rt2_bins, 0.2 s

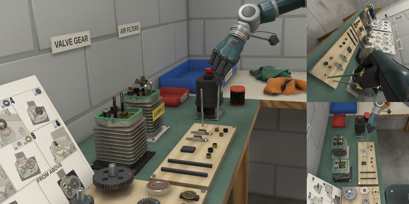R 408 -312 994, 43 2 -90, -1 100 1, 0, tips 15 38 124, 16 55 126, 6 44 66, -10 40 59, -22 40 54. Base. Camera 176 746 1240, 38 -88 -28, -92 -39 -5

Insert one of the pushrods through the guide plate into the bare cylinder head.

0 139 148 158 129 129 128 255 128 128 128 128 128 128 128 128 128 128 129 127 128 129 127 128 128 128
